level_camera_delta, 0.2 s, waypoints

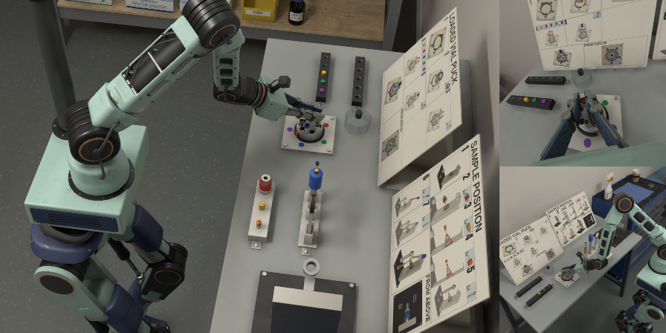R 196 1463 1394, 82 54 19, 22 1 -97, 11. Base. Camera 1536, 1 77 64, 100 -2 0

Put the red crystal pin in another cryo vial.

R500501500500500500515
